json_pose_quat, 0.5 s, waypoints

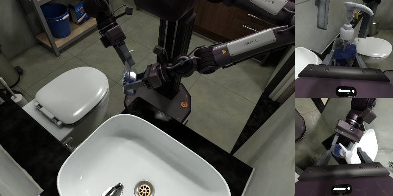R 417 104 220, 9 67 -74, 39 66 64, 84. L 440 126 145, 57 -72 -41, -82 -45 -36, 60. Camera 808 470 729, -48 -34 -81, -60 80 2
{"right": {"position": [0.417, 0.104, 0.220], "rotation": [0.033, -0.202, -0.910, -0.359], "gripper": 0.084}, "left": {"position": [0.440, 0.126, 0.145], "rotation": [0.135, 0.666, -0.509, 0.528], "gripper": 0.060}}

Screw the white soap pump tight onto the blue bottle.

{"right": {"position": [0.414, 0.105, 0.219], "rotation": [-0.078, -0.120, -0.957, -0.252]}, "left": {"position": [0.441, 0.126, 0.146], "rotation": [0.100, 0.670, -0.492, 0.547], "gripper": 0.050}}
